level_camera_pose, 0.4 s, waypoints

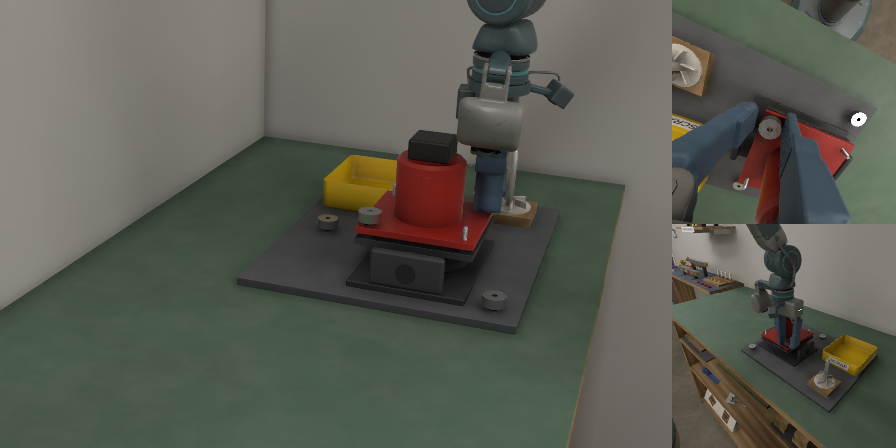R 196 400 1133, 0 100 0, -20 0 -98, 34. Camera 488, 1 36 93, 100 -4 0
R549600533500600500480500402034

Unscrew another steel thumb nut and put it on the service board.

R550600535500600500509500400001
